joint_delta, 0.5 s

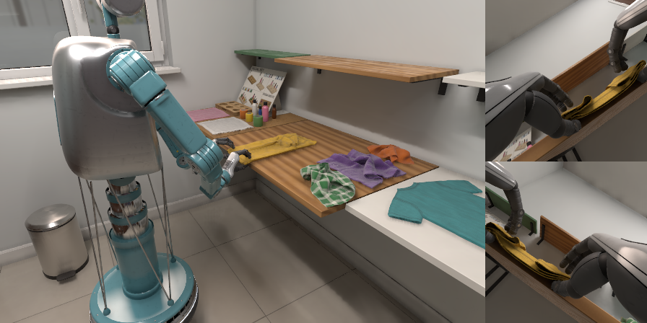R joints 39 19 -101 62 -89 -80 145, 500 -74 787, 91 27 -31, 29 9 95, 26, tips 15 26 125, 21 68 125, 4 66 125. L joints 40 18 -104 61 -86 -81 145, 500 64 787, 91 -28 -31, -30 9 -95, 27, tips 15 -24 124, 21 -66 125, 4 -67 125. Torso joints 314. Base. Camera -99 -1116 1328, 44 80 -41, 87 -50 -2

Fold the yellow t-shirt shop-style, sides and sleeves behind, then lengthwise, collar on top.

R500505500512500499494483t500509500i500492500m500490500 L500505500512500499493484t500492500i500510500m500509500 B500500500
